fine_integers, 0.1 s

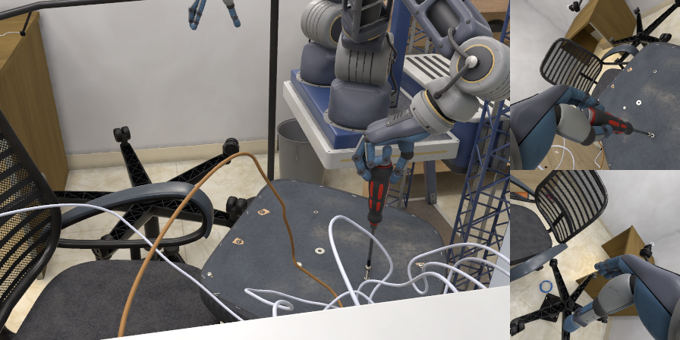R 521 8 951, 0 0 -100, 100 0 0, 81, tips 13 -10 103, 18 89 104, 3 90 105, -11 90 102. L 337 580 872, 4 -1 -100, -86 51 -4, 21, tips 12 -20 104, 19 -53 105, 4 -55 105, -8 -36 47. Camera 650 1224 1289, -16 -84 -51, -98 18 1
52077,799,95139,-22199,-22215,16,8060,1251,-1033,10330,1776,8897,10428,329,8961,10529,-1056,8988,10218,33702,57990,87162,-15412,26999,-451,2117,1186,-2031,10430,1943,-5315,10483,385,-5500,10503,-829,-3642,4736

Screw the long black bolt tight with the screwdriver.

52080,803,95141,-22207,-22225,6,8060,1251,-1032,10330,1776,8897,10428,329,8961,10529,-1056,8988,10219,33549,57952,87072,-8319,30048,-567,655,1270,-4207,9738,1813,-4605,10256,467,-4053,9816,-827,-3646,4729
